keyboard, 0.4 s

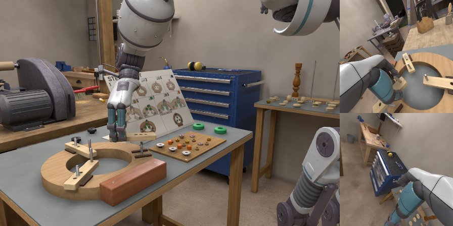R 532 -200 1515, 0 100 0, -5 0 100, 119, tips 21 -14 152, 30 130 154, 6 130 155. L -153 257 775, -1 100 1, 0 -1 100, 28, tips 21 -30 153, 33 -82 154, 8 -74 155. Base. Camera 373, 0 24 97, 100 0 0

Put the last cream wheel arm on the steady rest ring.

L> d1 f5 x15
